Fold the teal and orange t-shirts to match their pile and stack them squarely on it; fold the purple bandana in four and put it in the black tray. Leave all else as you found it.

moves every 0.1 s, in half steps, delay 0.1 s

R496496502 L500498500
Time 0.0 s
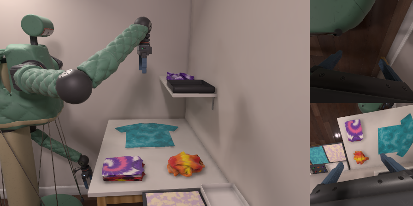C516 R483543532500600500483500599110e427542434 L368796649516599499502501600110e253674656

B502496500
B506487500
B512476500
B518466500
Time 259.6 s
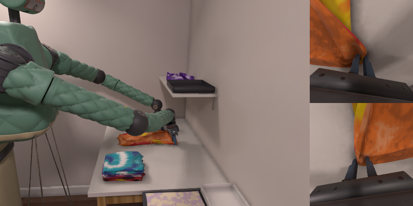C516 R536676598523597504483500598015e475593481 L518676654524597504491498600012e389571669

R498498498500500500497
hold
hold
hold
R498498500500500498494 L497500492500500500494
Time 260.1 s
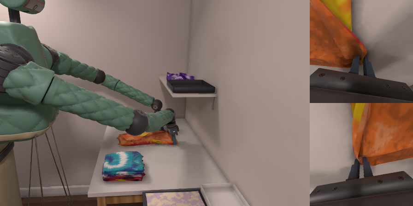C516 R536676598523597504483500598012e475593481 L518676654524597504491498600012e389571669

R498498502500500498494 L499500490500500500494
L499500492500500500494
R498498500
L498500496500500500495
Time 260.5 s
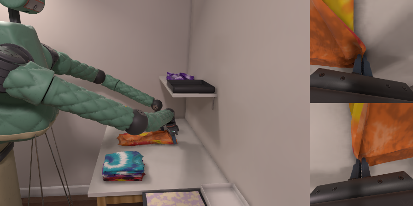C516 R537676598524597504483501598004e474592482 L518676653524597504491498600004e390571668

hold
hold
hold
hold
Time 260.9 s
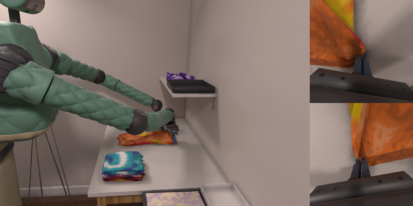C516 R537676598524597504483501598004e474592482 L518676653524597504491498600002e390571668

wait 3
R498494498
R498490500
R496486502502502500500
R496480504
R496476506502504500500
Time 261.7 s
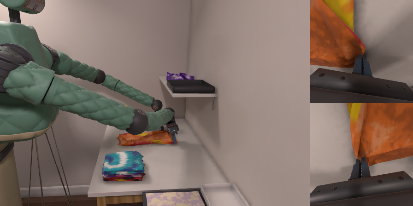C516 R536674599524597504484500599004e475592482 L518676653524597504491498600002e389571669

R497476512502506500500
R495478516502508500500
R495482518502508502500
R498488520502508502500
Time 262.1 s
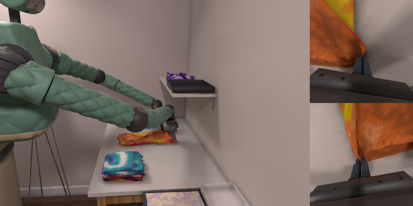C516 R536670603524597504489498599004e474590485 L518676653524597504491498600002e389571669

R496494520502508500500
R495500516502508500500
R497504512502508500500
R497506510
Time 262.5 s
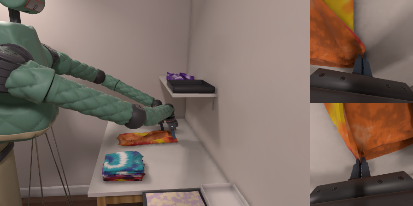C516 R536671607524597504495497600004e471589491 L518676653524597504491498600002e389571669

R496508504
R496506500500502500500
R498502498
R498498498
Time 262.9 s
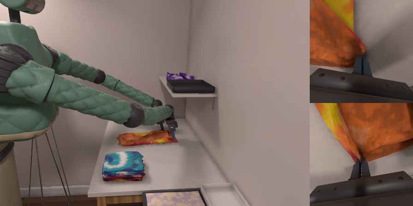C516 R536673609523597504496497600004e470589494 L518676653524597504491498600002e389571669

R498498496
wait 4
R498494496
hold
R498494496
